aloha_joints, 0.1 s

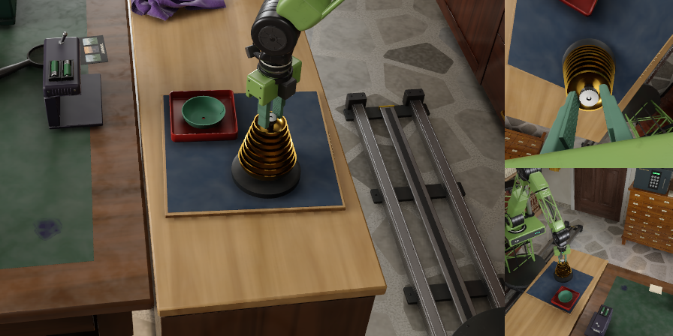R joints -5 29 115 0 35 -152, 739 57 168, 0 0 -100, -39 -92 0, 32. Torso joints 581. Camera 399 1276 1332, 20 -67 -72, -94 -34 5
[-0.084, 0.513, 2.016, 0.001, 0.614, -2.657, 0.30, 0.581]

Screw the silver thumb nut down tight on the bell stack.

[-0.084, 0.513, 2.015, 0.001, 0.614, -2.831, 0.30, 0.581]
